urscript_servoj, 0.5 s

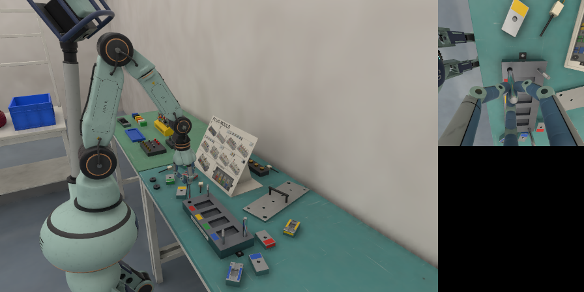R joints 2 4 140 0 25 28, 302 -12 148, 5 0 -100, 86 -51 5, 9, tips 0 -10 146, 12 7 146, -12 7 146. Torso joints 280. Base. Camera -96 -1036 765, 44 81 -39, 88 -48 -2
servoj([0.0371, 0.0768, 2.4368, 0.0076, 0.4418, 0.4900])
rq_move(239)
set_thumb([0.000, -0.010, 0.146])
set_index([0.012, 0.007, 0.146])
set_middle([-0.012, 0.007, 0.146])
set_torso([0.280])
set_base([0.000, 0.000, 0.0000])

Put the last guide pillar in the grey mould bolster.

servoj([0.0295, 0.1194, 2.4369, 0.0054, 0.3986, 0.4998])
rq_move(237)
set_thumb([0.000, 0.007, 0.136])
set_index([-0.014, -0.006, 0.127])
set_middle([0.015, -0.006, 0.126])
set_base([0.000, 0.000, 0.0001])
